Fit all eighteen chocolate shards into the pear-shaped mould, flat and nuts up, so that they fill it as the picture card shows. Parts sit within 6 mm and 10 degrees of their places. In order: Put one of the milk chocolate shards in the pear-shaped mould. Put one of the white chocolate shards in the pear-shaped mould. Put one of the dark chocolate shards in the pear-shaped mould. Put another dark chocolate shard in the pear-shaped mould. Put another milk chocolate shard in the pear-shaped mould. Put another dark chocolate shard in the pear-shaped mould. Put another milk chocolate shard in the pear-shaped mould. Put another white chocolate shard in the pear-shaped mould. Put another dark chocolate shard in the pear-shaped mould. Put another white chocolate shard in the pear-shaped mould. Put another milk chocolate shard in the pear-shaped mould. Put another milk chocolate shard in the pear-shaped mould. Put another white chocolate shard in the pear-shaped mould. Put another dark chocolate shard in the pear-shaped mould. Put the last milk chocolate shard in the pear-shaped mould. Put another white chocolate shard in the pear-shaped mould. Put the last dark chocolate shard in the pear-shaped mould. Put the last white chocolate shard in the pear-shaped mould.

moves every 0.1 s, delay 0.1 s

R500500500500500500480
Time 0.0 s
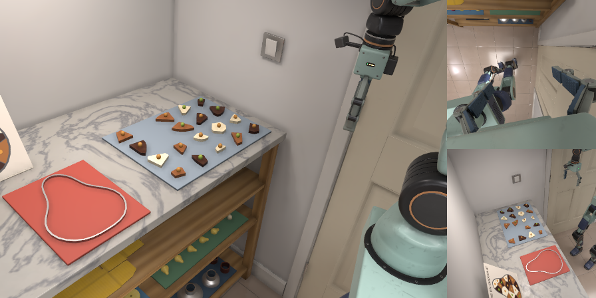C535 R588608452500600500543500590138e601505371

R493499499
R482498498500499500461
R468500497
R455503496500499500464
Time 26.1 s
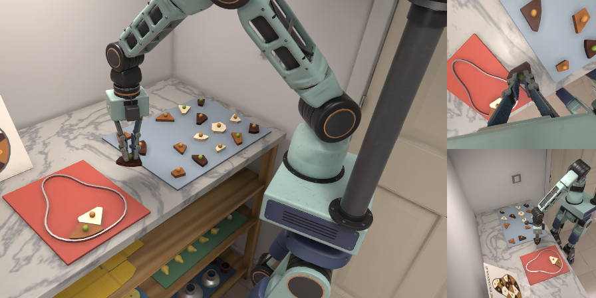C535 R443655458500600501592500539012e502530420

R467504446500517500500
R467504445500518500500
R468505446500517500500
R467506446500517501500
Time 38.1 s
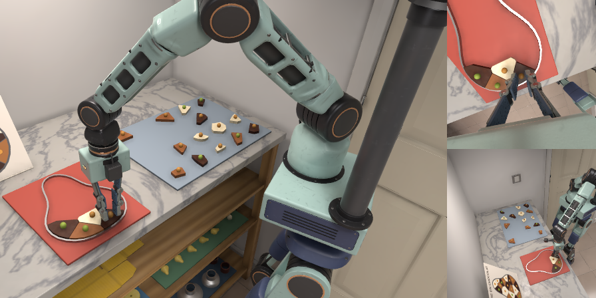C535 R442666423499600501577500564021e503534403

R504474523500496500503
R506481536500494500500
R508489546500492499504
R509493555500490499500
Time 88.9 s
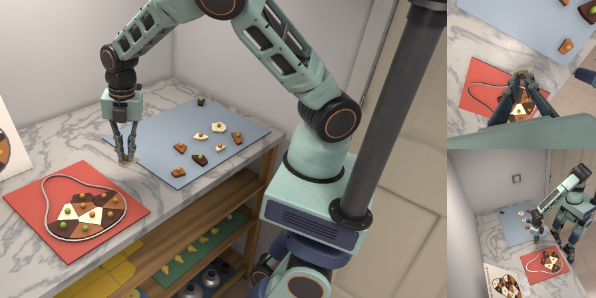C535 R440656459500600502600500496012e498536416

R472510469500512501500
R480513479499508501500
R490517489499504501500
R497518497
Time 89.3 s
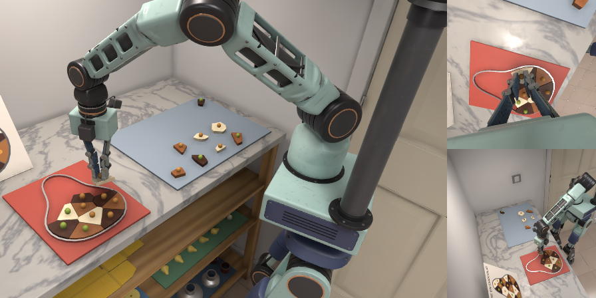C535 R429662447500600502598501481012e493543410

R500512500
R501505501500500500500
hold
hold
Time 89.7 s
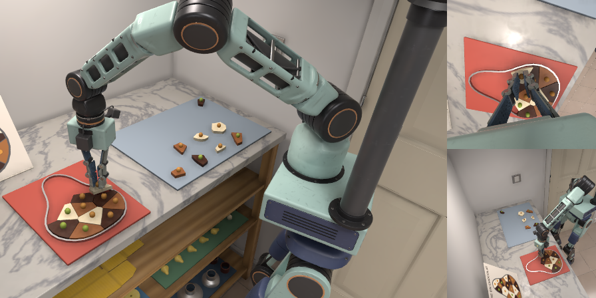C535 R429666446499600502598501480012e492545410

hold
R500500501
R500501501
R500502501
R500503500
R500503499
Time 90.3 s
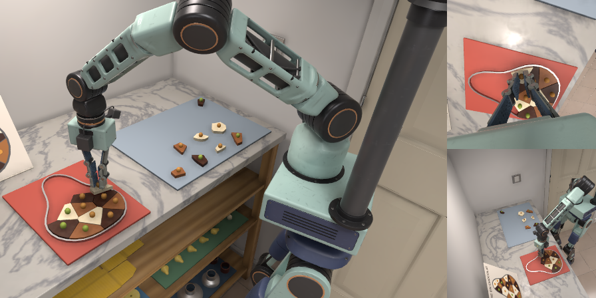C535 R429667447499600502598501481012e492545411

R500503498
R500503498
R500504499
R500505500
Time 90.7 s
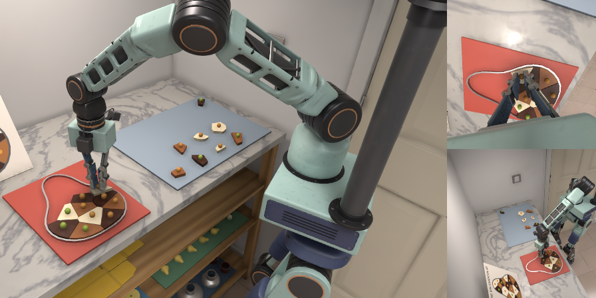C535 R429668446499600502598501481012e491546410

R500504501
hold
R501501500
hold
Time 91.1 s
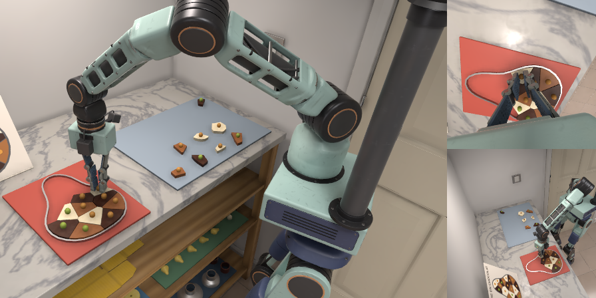C535 R429669447499600502598501481012e491546411

hold
hold
hold
R500500500500500500510
R500500500500500500508
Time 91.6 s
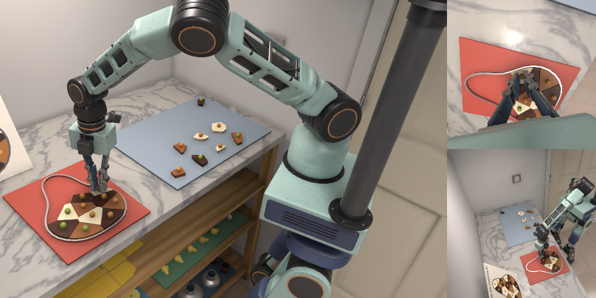C535 R429670446499600502598501481016e491546411

hold
hold
R500495500
R500486500e504495496
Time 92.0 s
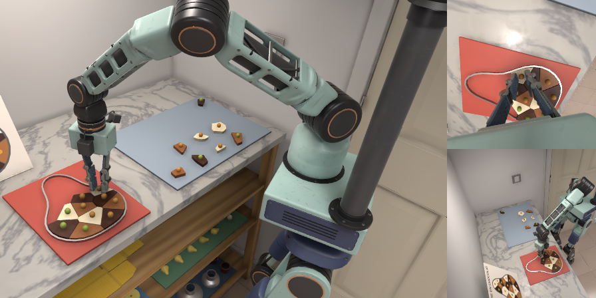C535 R429669446499600502598501481021e491546411

R504478504500499500500
R512474510500497500500
R523477517500494500503
R532484525500491500500
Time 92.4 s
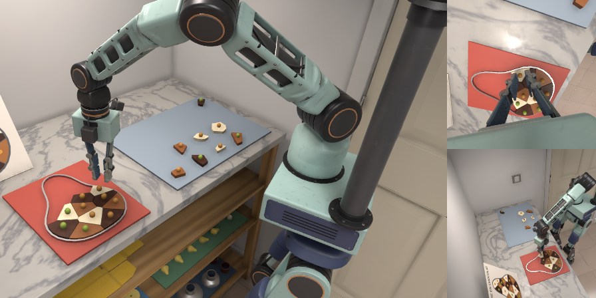C535 R434659451499600502599502485023e497538412

R539491531500489499500
R545494535500487499500
R548494537500486500500
R550495538500486499500
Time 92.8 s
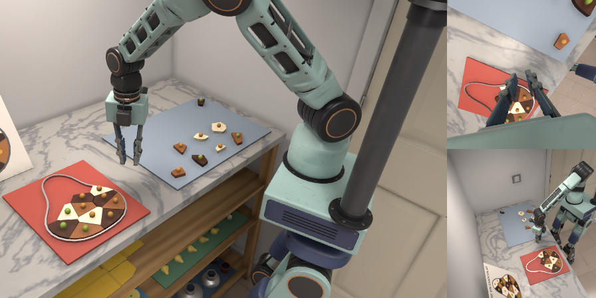C535 R453655466499600502600501504024e505527422

R548497537500486499504
R548498537500486499500e516487524
R548498538500487499505
R548499538500487499500
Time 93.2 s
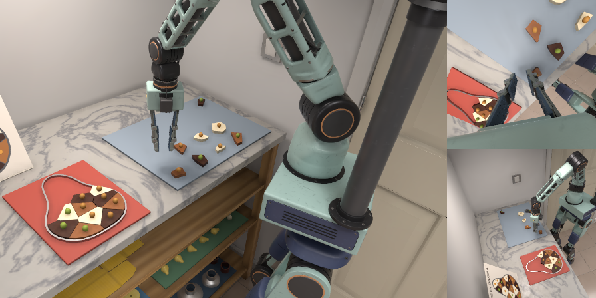C535 R477654485499600501596501527029e512521434

R549501538500486499500
R548502538501486499500
R549502539501486499500
R548503537500486499500
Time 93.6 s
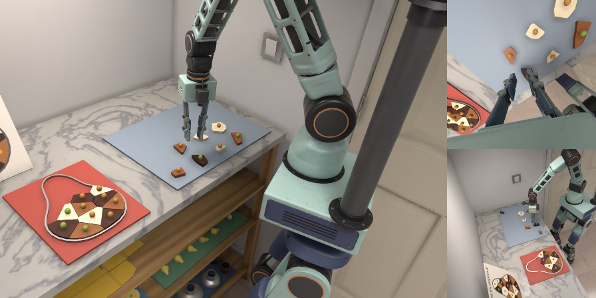C535 R495655500500600500590500544029e519518447

R548504538500486500500
R548506538501487500500
R547507536501487499500
R542507533501488499500
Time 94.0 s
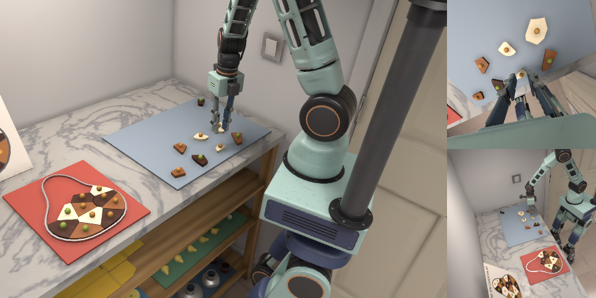C535 R516657516500600500579500561029e525518462

R534509528501490499500
R527512521501492499500
R516512513501495500500
R507508506
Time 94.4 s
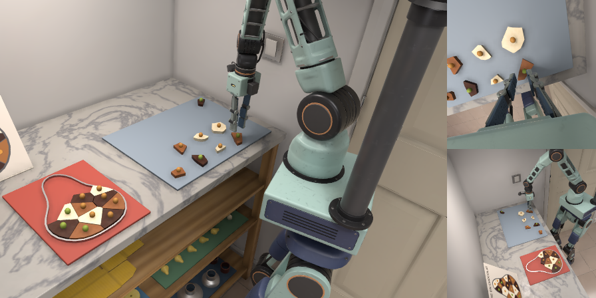C535 R528662526501600501571499570029e529521472

R502504501
hold
hold
hold
R500509500
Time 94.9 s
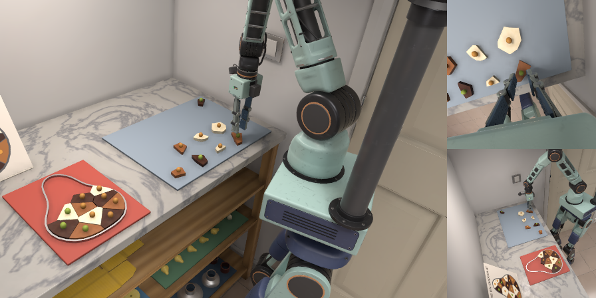C535 R528663526500600501571499571029e529522473

R499517499
R499517499
R500510500500500500471
R500504500
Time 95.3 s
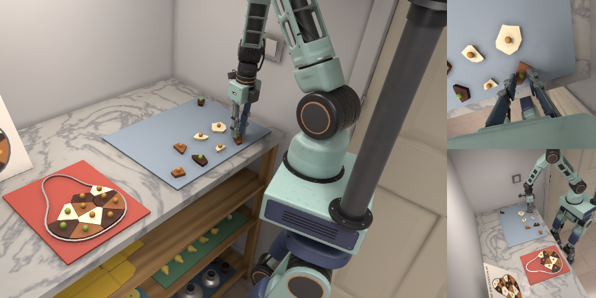C535 R528669526501600501571499571029e527525477

hold
hold
hold
hold
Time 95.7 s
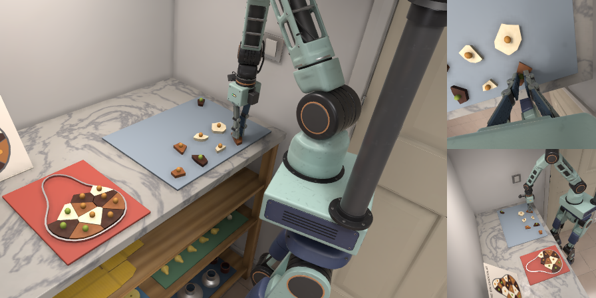C535 R528670526501600501571499571013e527525477

R500498500
R500490500
R499481499e500491485
R492475493
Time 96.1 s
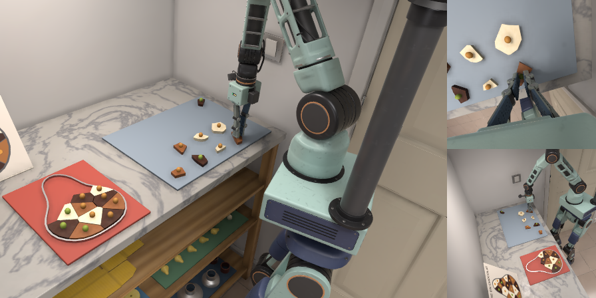C535 R528667526500600501571499571012e528523474

R483474485
R473480477
R464489470
R456494465
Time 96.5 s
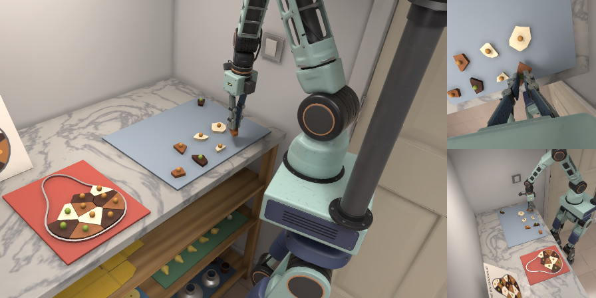C535 R519657518500600501571499570012e527518461

R452495461
R451495459
R451495459e487499472
R450496460e486501473
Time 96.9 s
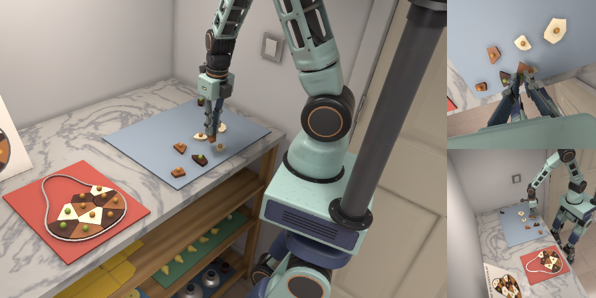C535 R499655501501600502571498570012e522516448

R450497460e487503475
R451498459e487505477
R451498459e486507478
R451499460e484509479
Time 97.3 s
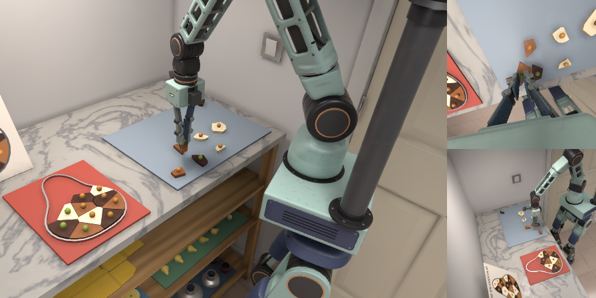C535 R477654483501600502571498570012e516518437

R450500460e483511479
R450501460e482513479
R451501460e481515480
R451502460e481516480
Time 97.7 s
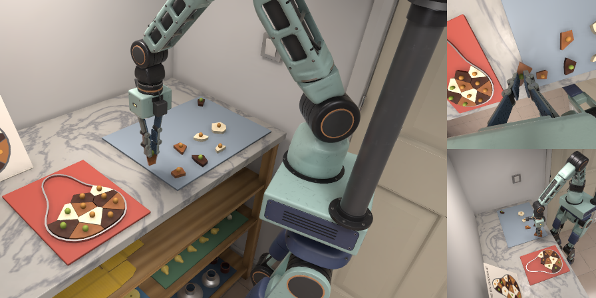C535 R456654465501600502571498571012e508524427

R450503460e479519480
R451504461e479521482
R451504460e479524483
R451504461e479527483
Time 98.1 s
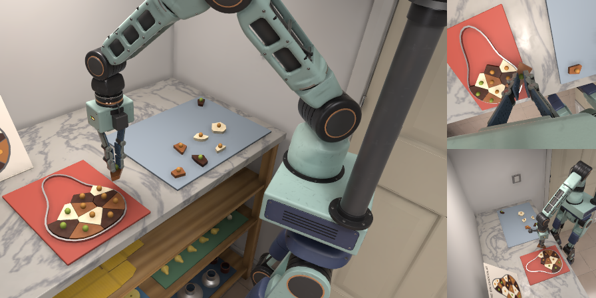C535 R434655447501600502571498571012e499534418

R451505462e479530485
R454506464e479531488
R459508468e482530490
R468510475e484527494
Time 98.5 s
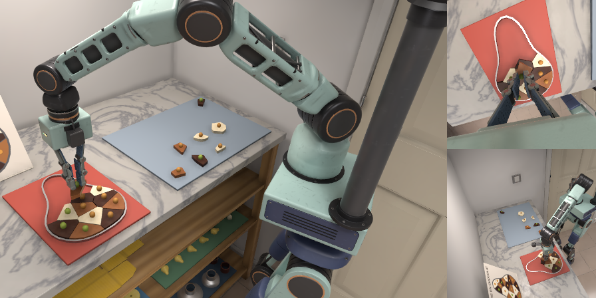C535 R414658430501600502571498571012e489548412

R478512483e488522497
R489515492e492515499
R496517498499500501500e495510500
R499513501
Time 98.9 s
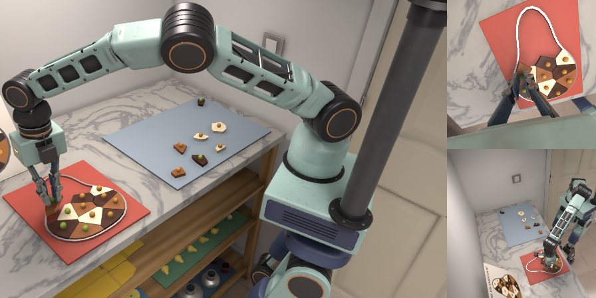C535 R407664423500600502570499571012e485556411

R500506501
hold
hold
hold
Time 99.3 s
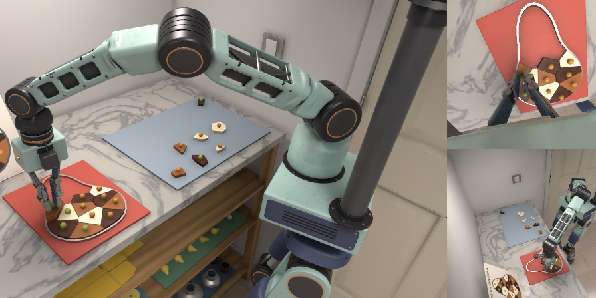C535 R406666423499600501570500571012e485556411

R500502500
R500505500
R501505499
R502504499
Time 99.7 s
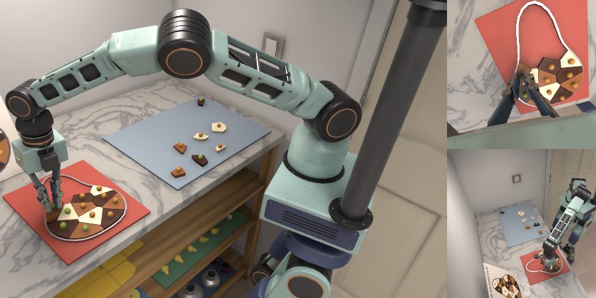C535 R407668423500600501570499571012e485557411

R501503499
R500504500
R500505500
R500504499
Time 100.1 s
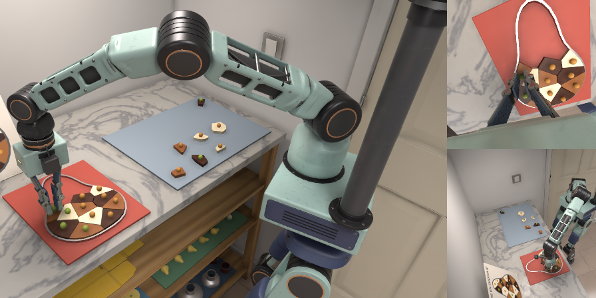C535 R407670423500600501570499571012e484558411

hold
R499500499
hold
hold
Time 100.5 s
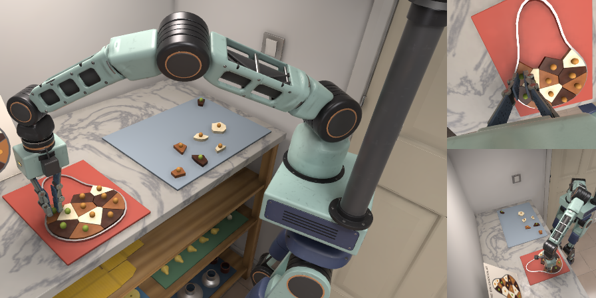C535 R407670423500600501570499571012e484558410

R500500500500500500510
R500500500500500500508
hold
hold
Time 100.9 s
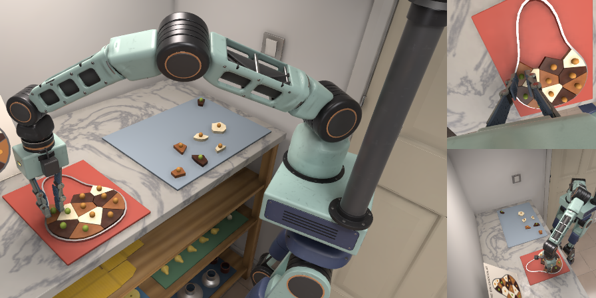C535 R407670423500600501570499571021e484558410

R500499500
R500491500
R502482502
R508474509500500500503
R516472517
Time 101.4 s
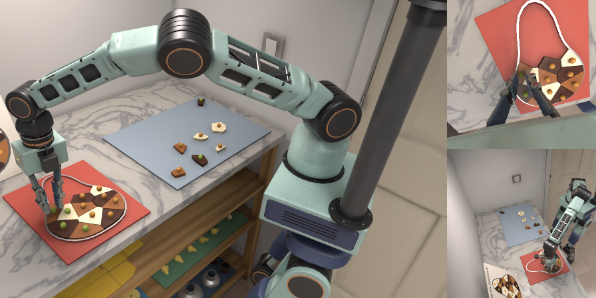C535 R407665423499600501570500571021e486553411

R526479528
R534488537
R541493544
R545494548500500499504e519472517
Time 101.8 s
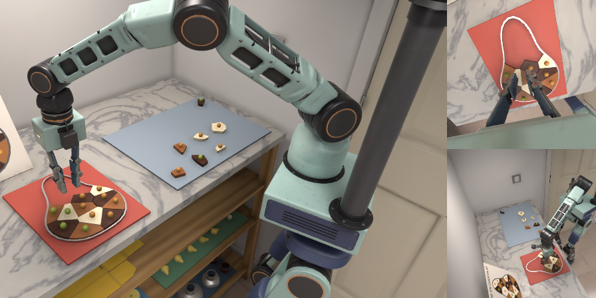C535 R422656440499600501571500571024e494539417

R547495550
R545497549
R546499550
R546500550
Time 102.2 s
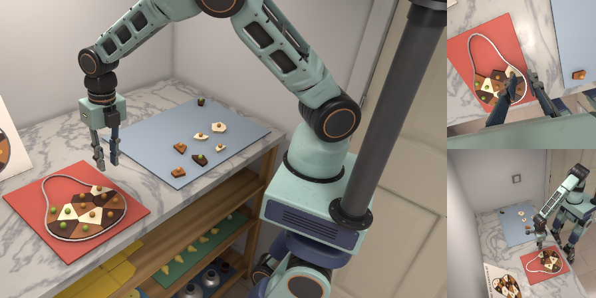C535 R439655459499600501571500571028e502529427

R546501550
R546502550500500499503
R546504550e511494526
R545506549e509497525
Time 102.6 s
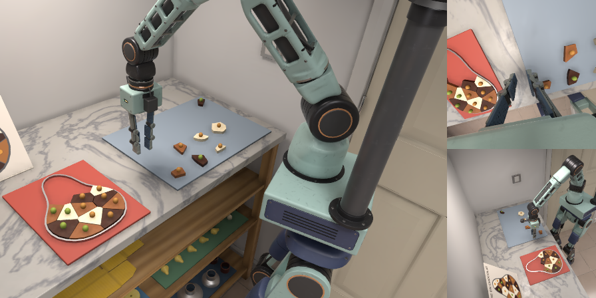C535 R459655481500600500571500571031e507525439

R542507546e507499526
R537509541
R528512532
R520514522
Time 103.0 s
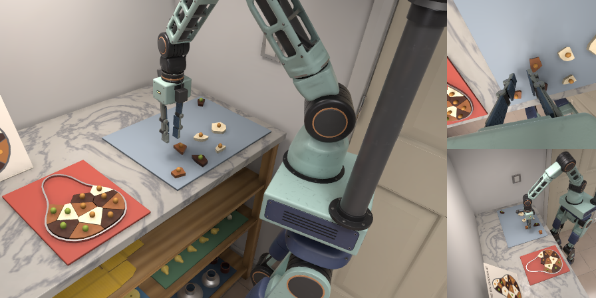C535 R476659500500600500571500571031e509525451

R511512511
R504507503
hold
hold
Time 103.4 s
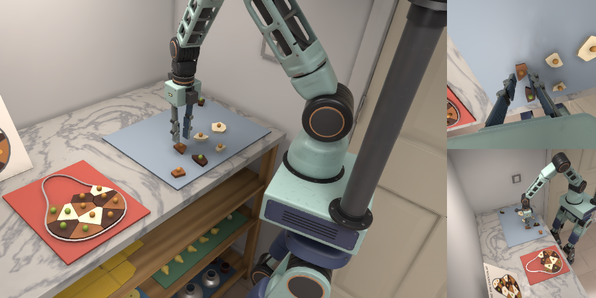C535 R480663505501600500571499571031e509527454

hold
R500509500
R500518501
R500517501
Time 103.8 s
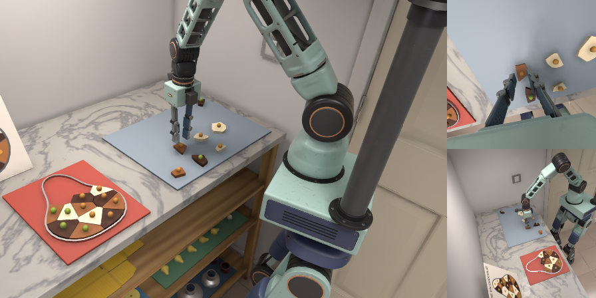C535 R480666505501600501571499571031e507529456

R499510500500500501469
hold
hold
R500500500
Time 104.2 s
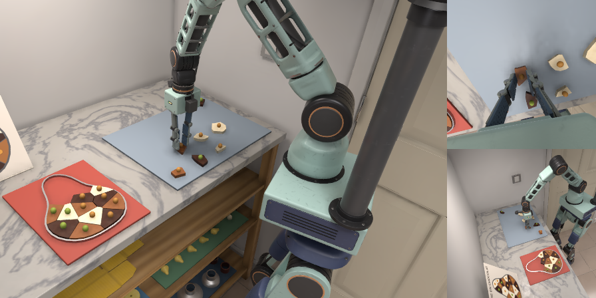C535 R480670505500600501571499571016e506530457

hold
hold
R500499500
R500490500
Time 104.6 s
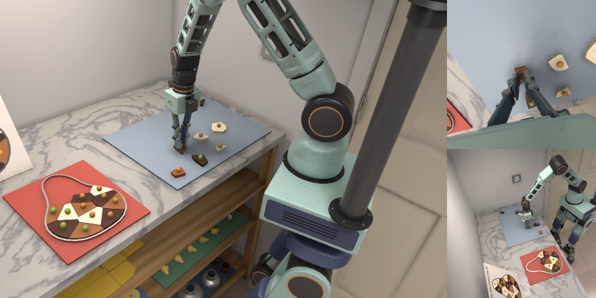C535 R480670505500600501571500571012e506530457

R499480499500501500500
R493472493500504500500
R485470486500507499500
R474477476500511499500
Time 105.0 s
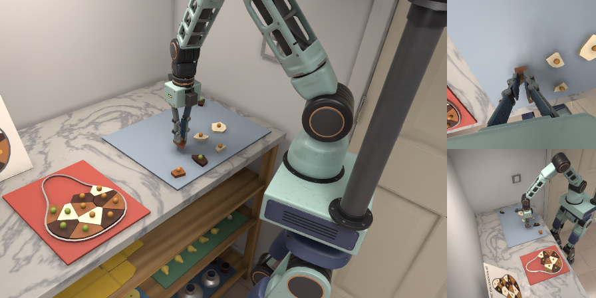C535 R478660503499600501574500568012e510525450

R466487469500515499500
R461493465500518500500e486506469
R457495461499520500500
R455496459499521500500
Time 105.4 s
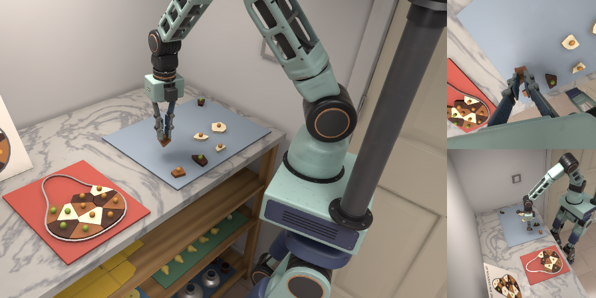C535 R463654489500600501587499548012e505526437

R455498459500521500500
R454500459500521501500
R455502459500521501500
R454504459500522501500
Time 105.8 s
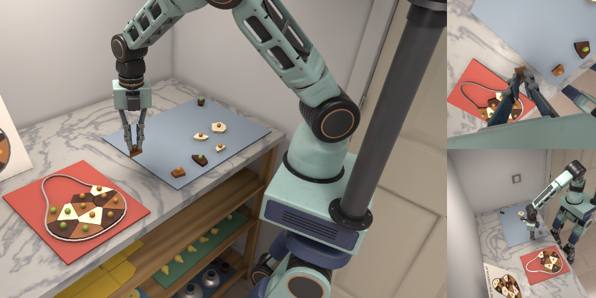C535 R443654471500600501598500519012e498533425

R455505459500521501500
R458507462500519501500e483526476
R463509468500517501500e484526480
R472513475499513501500
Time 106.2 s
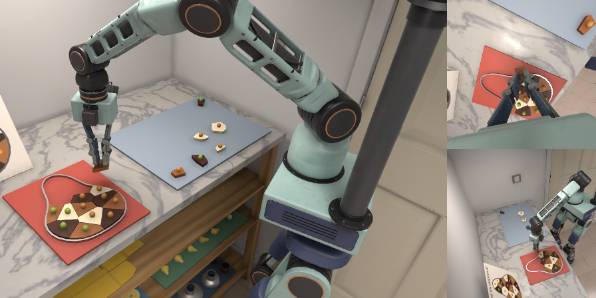C535 R425656453500600502599500490012e491544414

R479517482499510501500
R490519492
R497519498
R500512501500500501500
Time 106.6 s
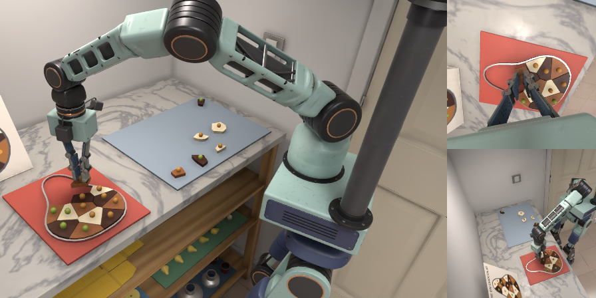C535 R417664447500600501598501478012e487551412

R500505500
R500501500
hold
hold
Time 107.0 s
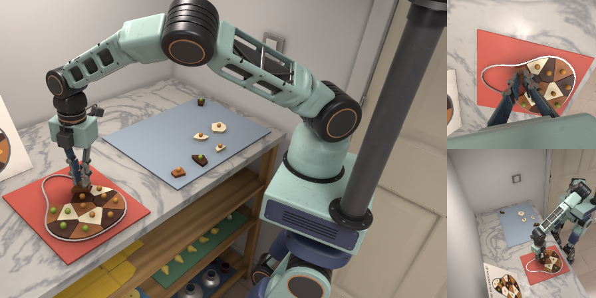C535 R417666447499600501598501478012e487552412

hold
R501500500500501500500
R502501500
R501502500
R501503500
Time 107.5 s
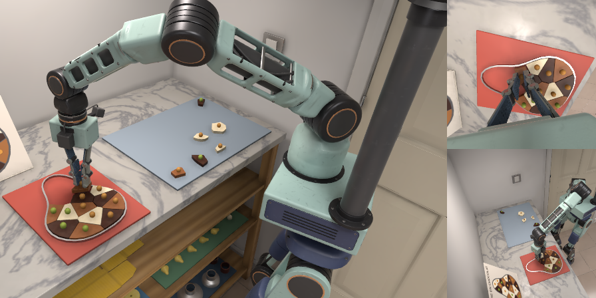C535 R418666447499600501597501477012e487552412

R500503500
R500503499
R500503499
R501504500
